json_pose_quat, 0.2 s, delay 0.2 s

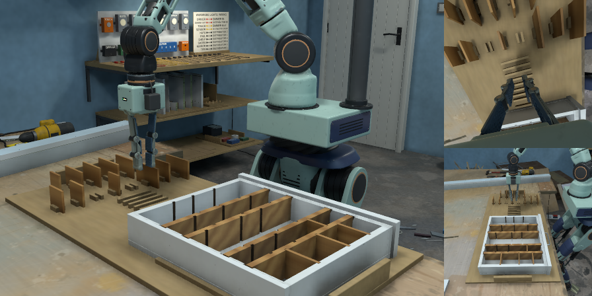R 454 -117 904, 0 0 -100, -100 2 0, 24. Base. Camera 1201 867 1268, -69 -67 -26, -70 72 1
{"arm": {"position": [0.454, -0.117, 0.904], "rotation": [0.002, -0.701, 0.713, 0.001], "gripper": 0.024}, "base": [0.000, 0.000, 0.000]}

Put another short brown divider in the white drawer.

{"arm": {"position": [0.468, -0.214, 0.891], "rotation": [0.000, -0.701, 0.713, -0.002]}}
